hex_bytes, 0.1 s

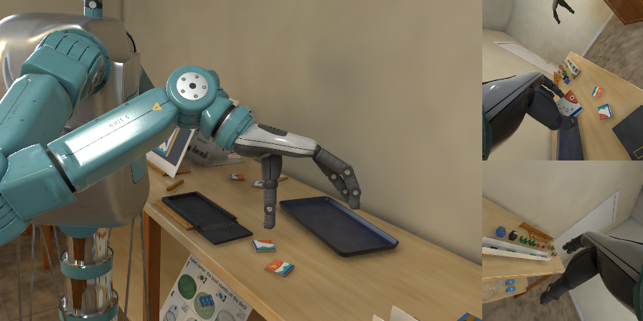R 110 239 568, 38 91 -19, 91 -40 -12, 96, tips 15 -12 123, 21 106 124, 4 106 125. L 19 325 1150, 35 93 -10, -53 28 80, 32, tips 15 -15 124, 15 -80 125, 6 -45 62. Base. Camera 572, 2 29 96, 100 -7 0

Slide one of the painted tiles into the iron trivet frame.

80080080080080080000080080080080080080080080080084785992B7B98327F5D2D800800800800800800800800800800800800
